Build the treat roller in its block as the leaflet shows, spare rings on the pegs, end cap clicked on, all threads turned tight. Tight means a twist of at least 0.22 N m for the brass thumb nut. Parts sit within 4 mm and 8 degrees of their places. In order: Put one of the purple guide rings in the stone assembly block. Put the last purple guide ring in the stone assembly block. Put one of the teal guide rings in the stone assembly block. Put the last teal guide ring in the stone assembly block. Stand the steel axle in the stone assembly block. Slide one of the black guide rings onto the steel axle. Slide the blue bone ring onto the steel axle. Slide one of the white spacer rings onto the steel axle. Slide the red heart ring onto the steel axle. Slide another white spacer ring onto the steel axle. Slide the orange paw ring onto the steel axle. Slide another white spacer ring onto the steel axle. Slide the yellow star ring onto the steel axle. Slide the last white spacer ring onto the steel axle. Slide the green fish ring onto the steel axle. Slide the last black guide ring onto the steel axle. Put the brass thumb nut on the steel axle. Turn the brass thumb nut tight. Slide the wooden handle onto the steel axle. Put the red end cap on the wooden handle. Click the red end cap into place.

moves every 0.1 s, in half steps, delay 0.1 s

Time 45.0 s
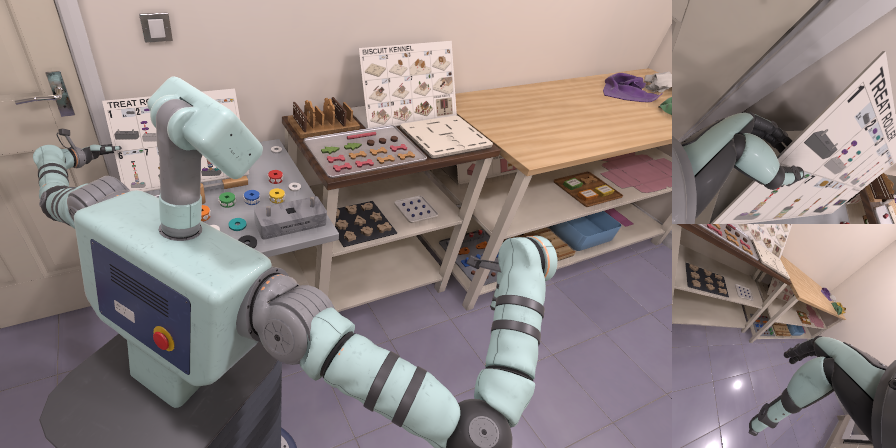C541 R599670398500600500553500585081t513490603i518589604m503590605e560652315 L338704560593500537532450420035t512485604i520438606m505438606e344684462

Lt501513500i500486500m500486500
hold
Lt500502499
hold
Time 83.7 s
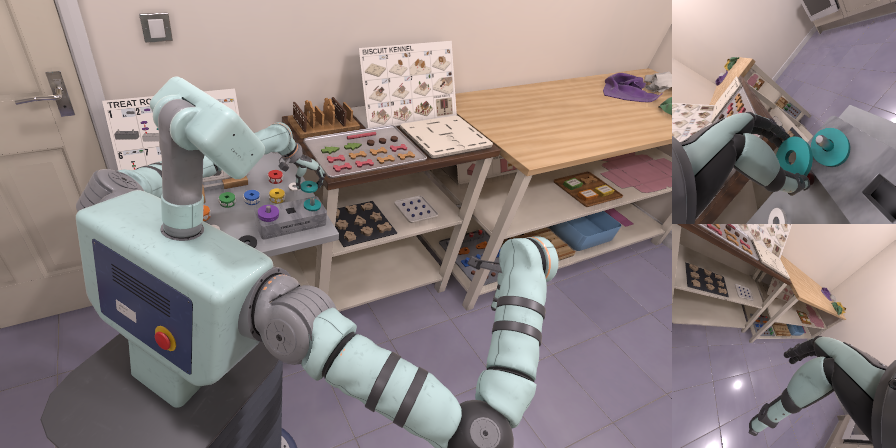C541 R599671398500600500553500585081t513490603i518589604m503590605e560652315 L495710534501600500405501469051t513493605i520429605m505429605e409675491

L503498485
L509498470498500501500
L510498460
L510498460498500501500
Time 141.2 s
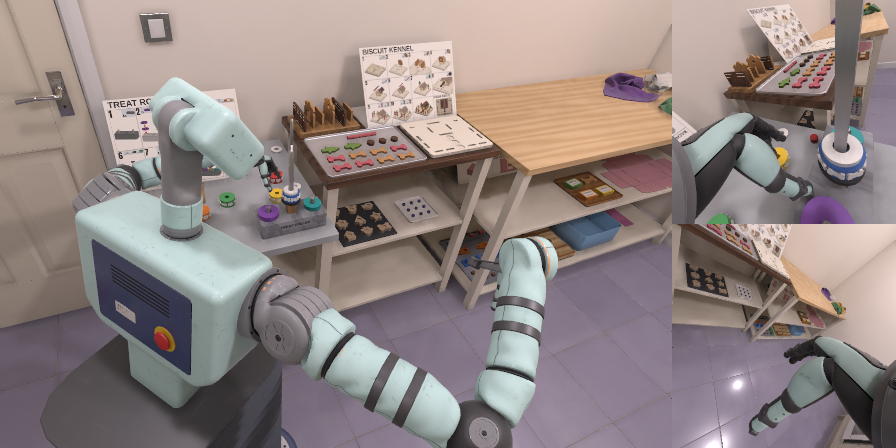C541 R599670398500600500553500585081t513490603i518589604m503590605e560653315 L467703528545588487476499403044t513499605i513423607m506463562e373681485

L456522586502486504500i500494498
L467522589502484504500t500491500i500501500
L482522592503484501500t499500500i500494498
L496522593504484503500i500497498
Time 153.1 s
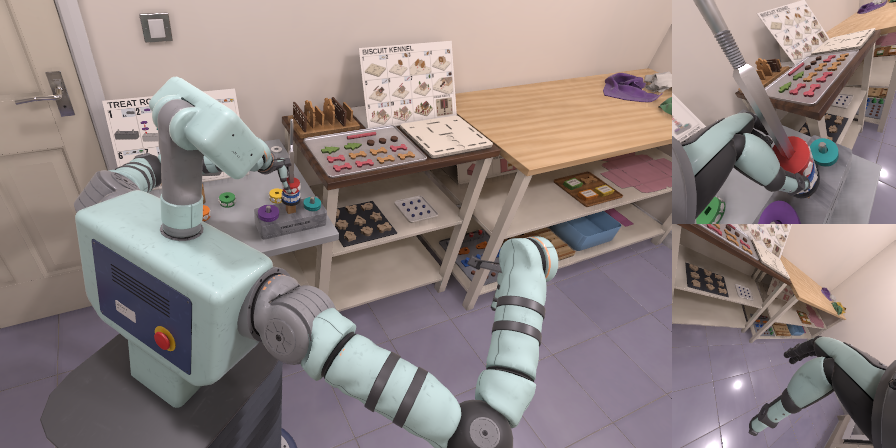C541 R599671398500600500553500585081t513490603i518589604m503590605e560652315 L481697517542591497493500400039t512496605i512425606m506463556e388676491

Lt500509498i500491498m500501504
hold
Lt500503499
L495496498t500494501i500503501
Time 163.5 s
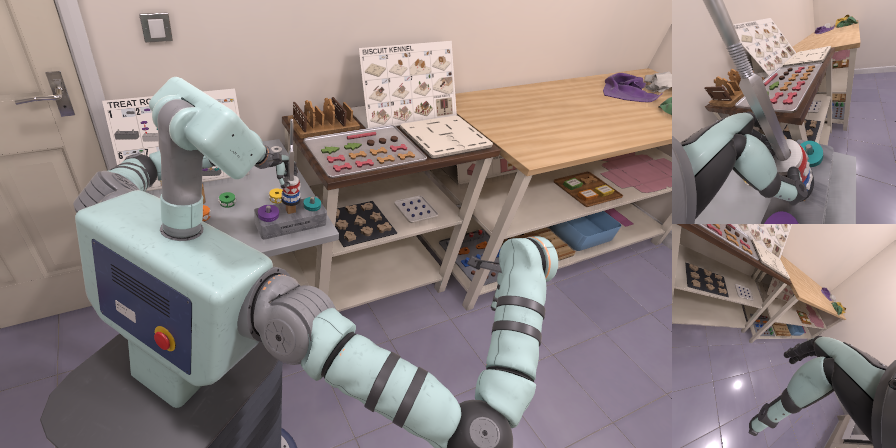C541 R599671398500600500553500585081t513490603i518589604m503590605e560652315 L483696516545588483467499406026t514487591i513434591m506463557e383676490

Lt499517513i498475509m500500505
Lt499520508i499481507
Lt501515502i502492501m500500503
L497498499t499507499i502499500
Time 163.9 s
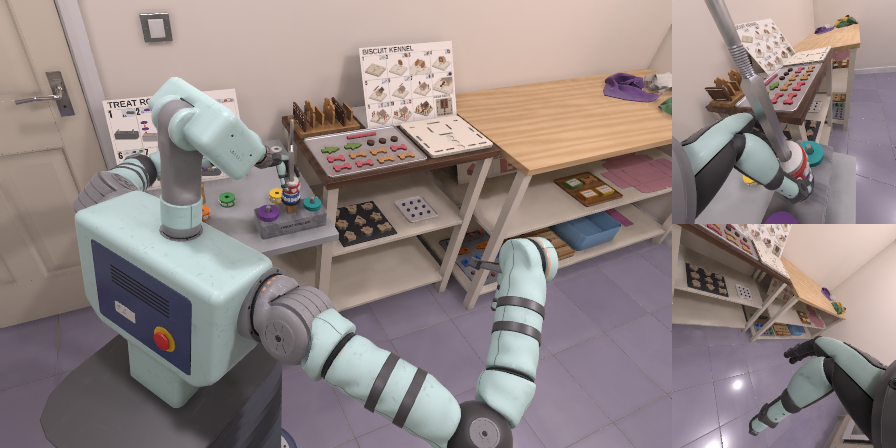C541 R599671398500600500553500585081t513490603i518589604m503590605e560652315 L483696516545588484467499406052t514502604i511412604m506463561e383676490

Lt499504499
hold
Lt499498500i500501500
L486490503t500491501i500504500
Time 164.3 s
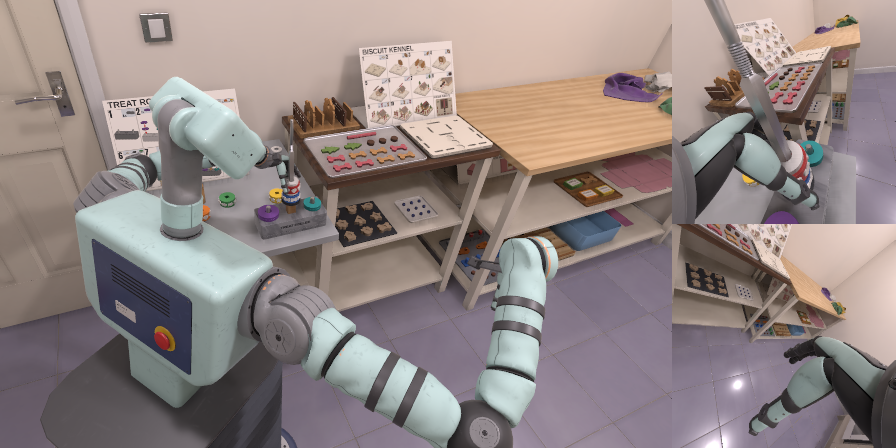C541 R599670398500600500553500585081t513490603i518589604m503590605e560652315 L483696516545588483467499406059t513510603i513415605m506463562e383676490

L471482509i500504500
L453482514t500493500i500501499
L441488517500498500500t500496500i500498499
L432500512501490497500i500497498
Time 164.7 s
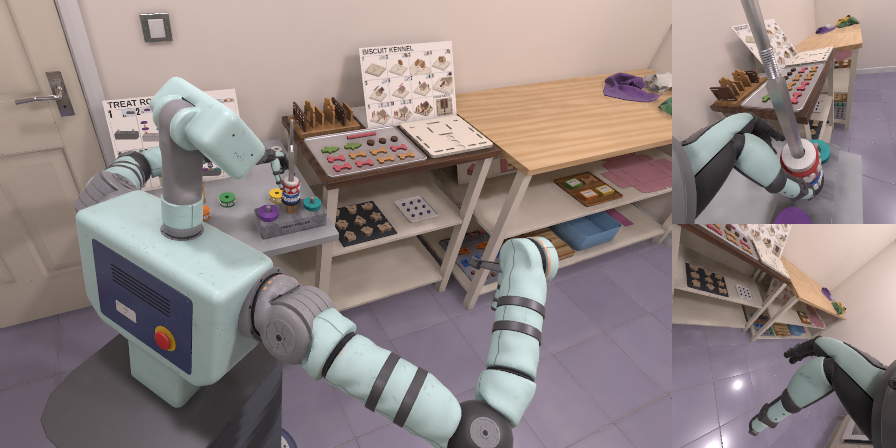C541 R599671398500600500553500585081t513490603i518589604m503590605e560652315 L477693518545588483467499406046t513502604i513422607m506463562e378674490

L423516506501482497500t500498501i500495499e435506472
L411526501501474497500t500489501i500503501m500500499
L403532498500470496500t499500500i500496498m499500500
L401536497502468495500t500502500i500498499
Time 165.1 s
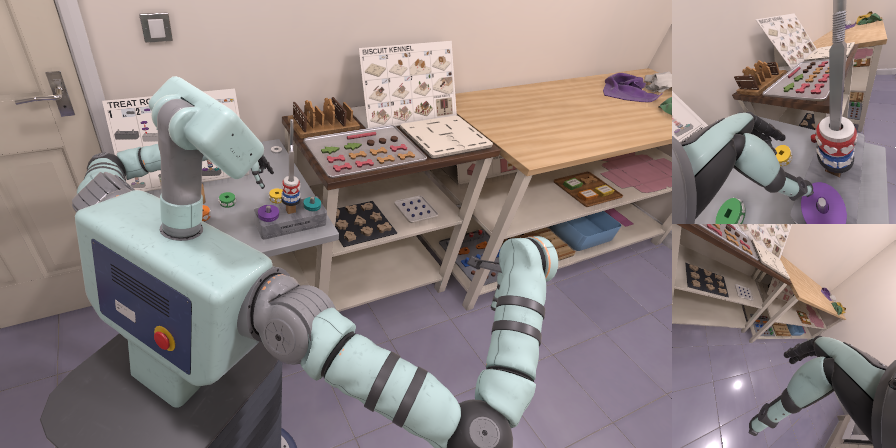C541 R599670398500600500553500585081t513490603i518589604m503590605e560652315 L461696520549587490480500402043t513498605i513421607m506463562e363673484

L399536498502468495500t500505499i500497498m500500501
L399536498500468496500t500499500i499500500
L401536497500468496500t500484500i500514502m500500498
L401536497502468495500t500501500i500502500m500501500
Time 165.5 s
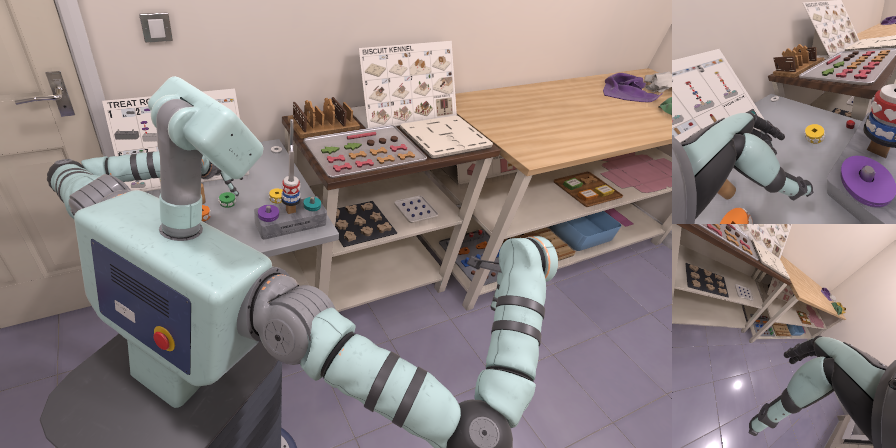C541 R599670398500600500553500585081t513490603i518589604m503590605e560652315 L439705520553585503503501400044t513498605i513420606m505463562e345672471

L399538498502468495500t501492500i501509500m500500499
L405544497500470496500t500509499i500494498m500500501
L417554498500472496500
L444556499501480497500
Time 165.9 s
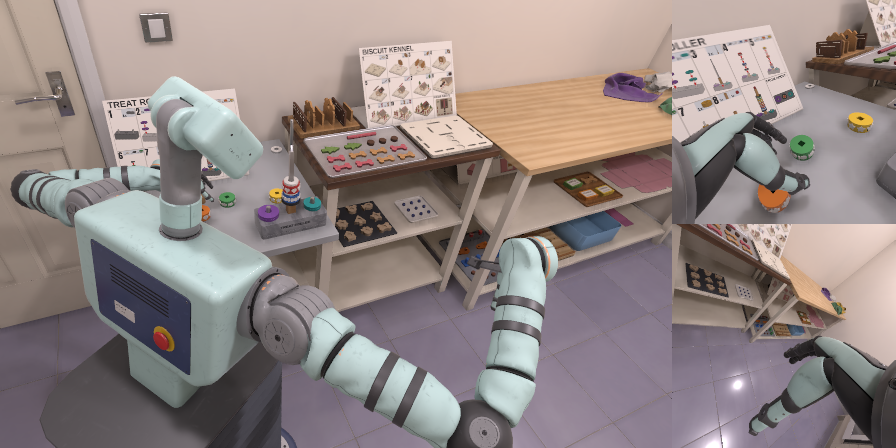C541 R599670398500600500553500585081t513490603i518589604m503590605e560652315 L418713519555582515526501403034t513492605i513428606m505464562e333671456

L474552498500490500500
L491534500
L497512499
hold
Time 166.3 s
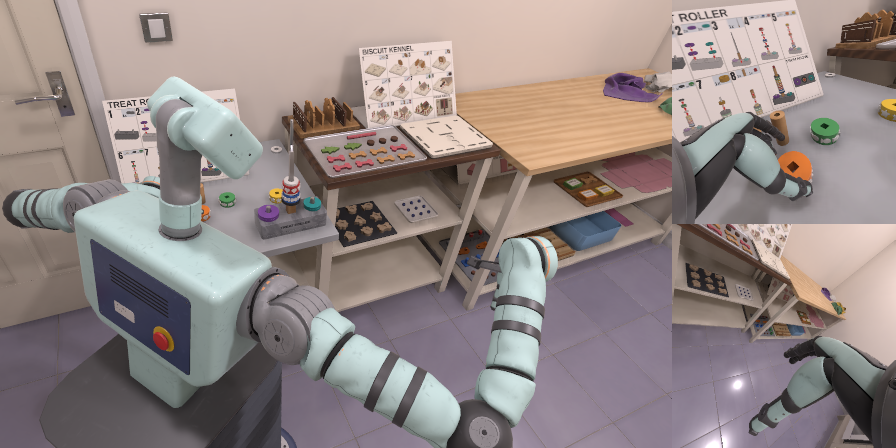C541 R599670398500600500553500585081t513490603i518589604m503590605e560652315 L410724519554582520535500406044t513499604i513422605m505463562e332678449

hold
L497514499
L498530501
L500534500
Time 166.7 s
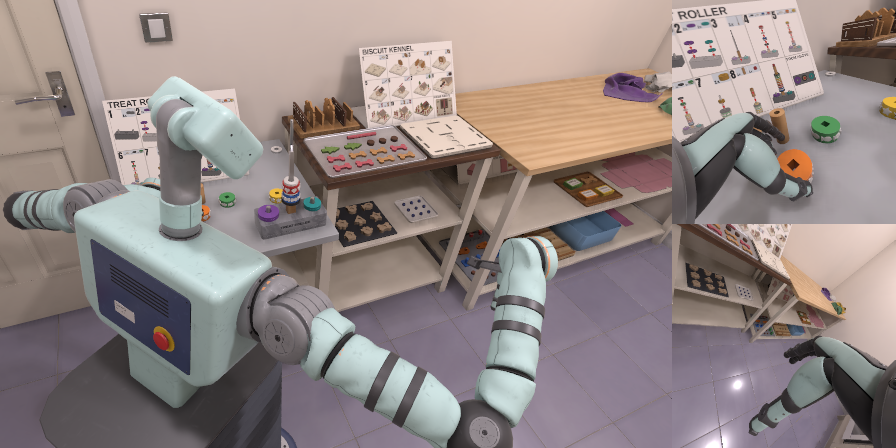C541 R599670398500600500553500585081t513490603i518589604m503590605e560652315 L410726519554582521535501406044t513499604i513422605m505463562e332679448

L499528498e507518496
L499514498e504508500
Le503504501
hold
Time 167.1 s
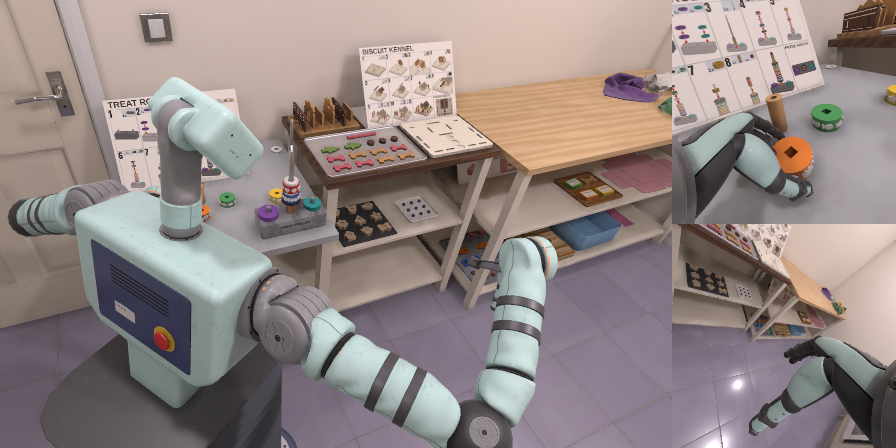C541 R599671398500600500553500585081t513490603i518589604m503590605e560652315 L410732519554582521535500406044t513499604i513422605m505463562e334683447

hold
Lt500493500i500506500
hold
Li500506500
Lt500495500i500506500
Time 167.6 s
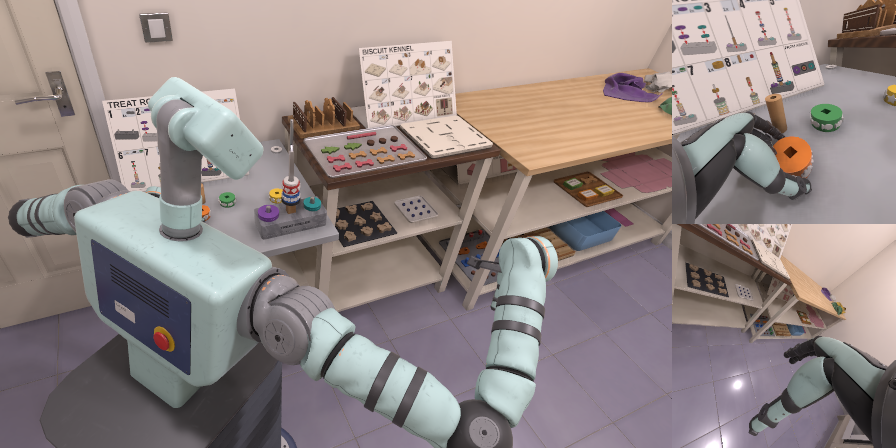C541 R599670398500600500553500585081t513490603i518589604m503590605e560652315 L410732519554582521535500406038t513495604i513426605m505463562e334683447

Lt500499500i500502500
Lt500495500i500506500m500500499
Lt501491500i501510500m500500497
Lt501490500i501511500
Lt501488499i501512499m500500497
Lm500500497
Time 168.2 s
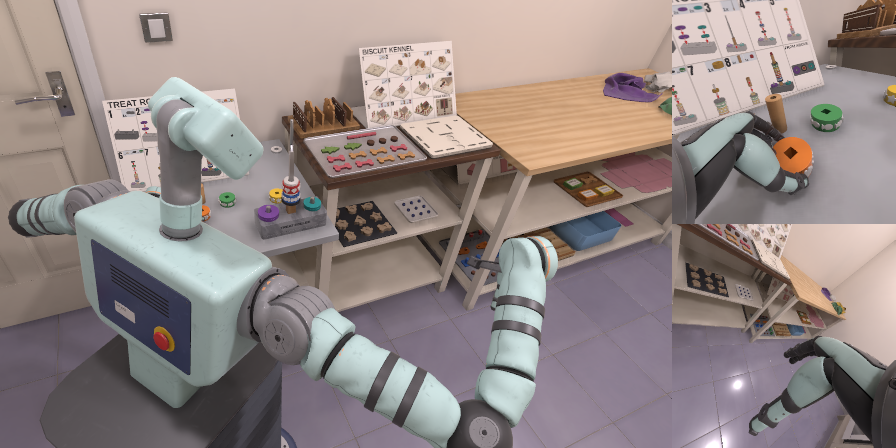C541 R599670398500600500553500585081t513490603i518589604m503590605e560652315 L410732519554582521535501406031t513491605i513431606m505463560e334683447

L497492499
L497482499t500489499m500500497
L499466498t500490499i500510499
L502450499t500491499i500509499m500500498e492472514
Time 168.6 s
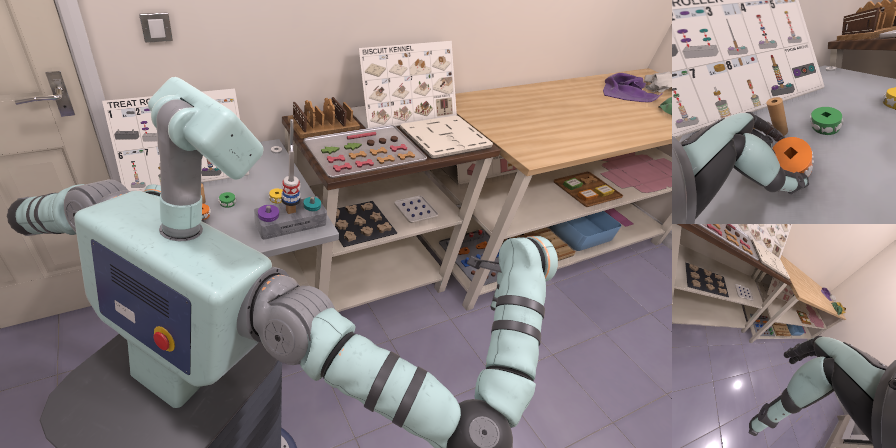C541 R599670398500600500553500585081t513490603i518589604m503590605e560652315 L410730519554582521535500406031t513491604i513431606m505463556e333682447

L506438499t500492499i500508499m500500498e494464522
L517432498500502500500t500493500i501507500e499464528
L532424496500506500500i501506500m500499499e507464537
L545416496502508499500t500494500i501505500e514464547
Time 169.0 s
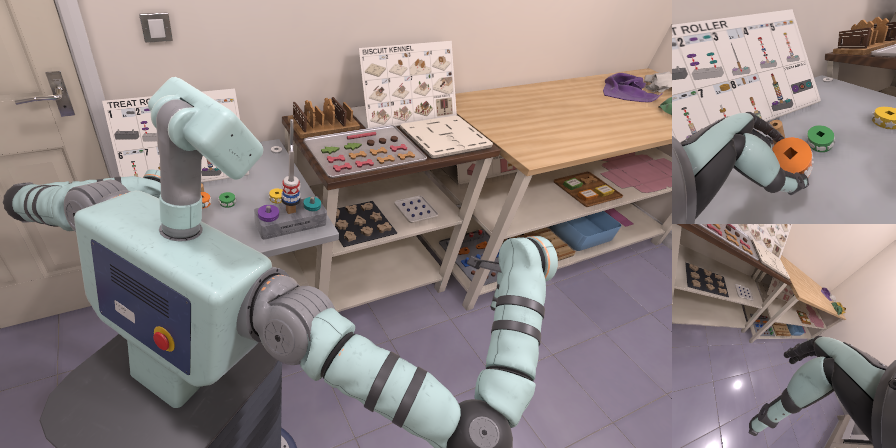C541 R599670398500600500553500585081t513490603i518589604m503590605e560652315 L413716519554582520534501406032t512491604i512431605m505463554e332675451

L551412497502508499500t501492499i501507499e520462553
L553408496500508500500t501489499i501510499
L553408496500510500500t501488499i501511499m500500499
L553408496500510500500t501490499
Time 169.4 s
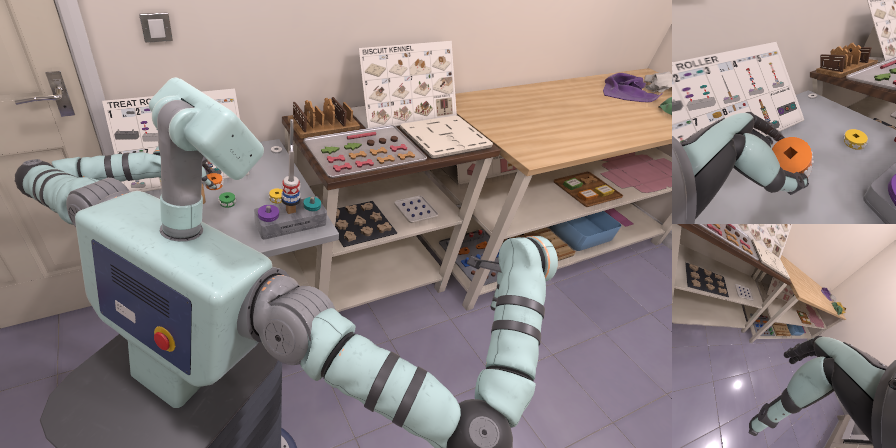C541 R599670398500600500553500585081t513490603i518589604m503590605e560652315 L425697519555582517528501404031t512491604i513431605m505462554e336667462

L554408495499510498500t500491499i500509499
L556408494499510498500t500492500
L558410493500508500500t500493500i500507500
L559412495502508499500t501494500
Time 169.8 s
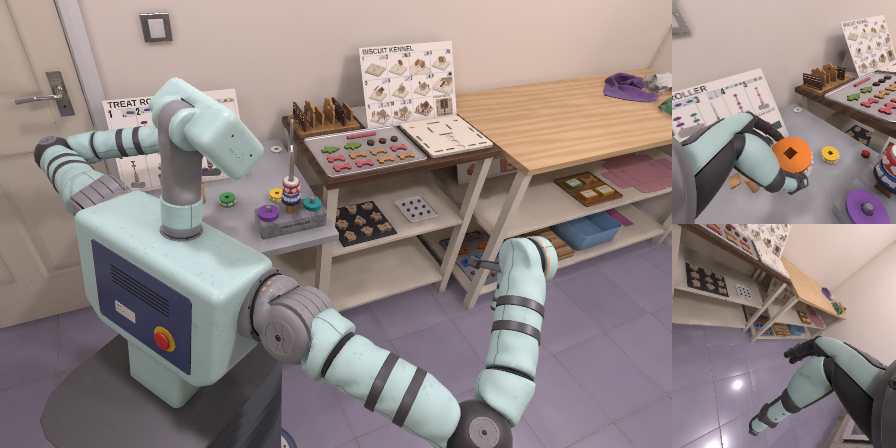C541 R599670398500600500553500585081t513490603i518589604m503590605e560652315 L437678518556582513522501402032t512491604i512431605m505462553e344657474

L562412496501510497500i501505500m500500501
L563412495499510498500t501492499i501508499
L565414494500510500500t500490499i501510499
L567416493502510499500t501489499i501511499
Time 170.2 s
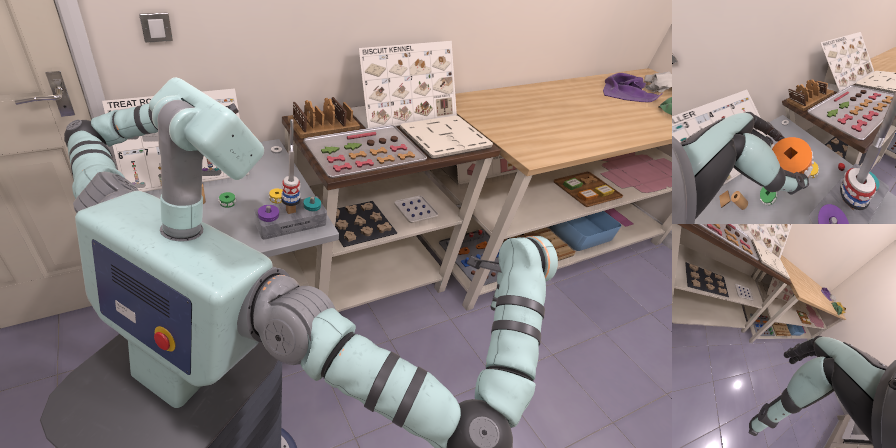C541 R599670398500600500553500585081t513490603i518589604m503590605e560652315 L451660517556582509515501401032t513491604i513431605m505463554e358651486

L565418494501508497500t501490499i501510499m500500499
L563420495501508497500t501491499i501508499e584474529
L556430494501508497500t500493500i500507500e578476521
L542446493502506499500i500506500
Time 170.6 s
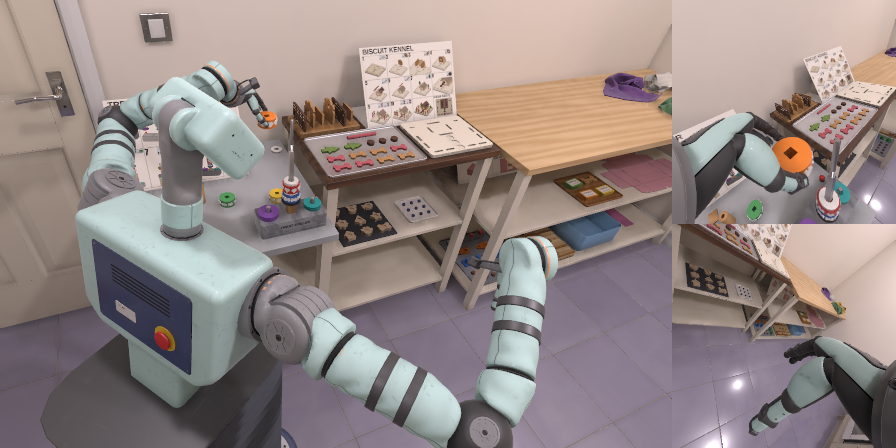C541 R599670398500600500553500585081t513490603i518589604m503590605e560652315 L466643517557582505509501400032t513491604i513431605m505462553e376644495

L523466496t500494500i500506500m500500501
L506482499t501493500i501507500
L497494499t501490499i501510499
Lt501489499i501511499
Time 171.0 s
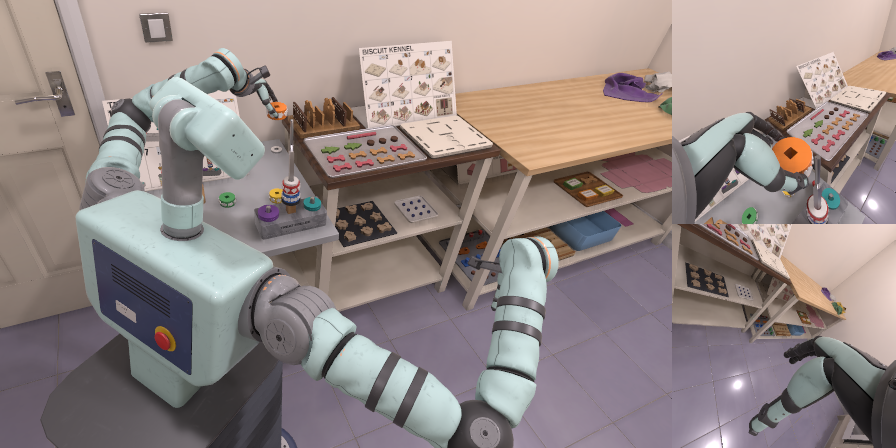C541 R599671398500600500553500585081t513490603i518589604m503590605e560652315 L471637516557582505507501400032t513491605i513431606m505463554e384640496

Lm500500499
L504498500499502498500
L519498501t500491499i500509499
L530500500499500498500t500492499i500508499
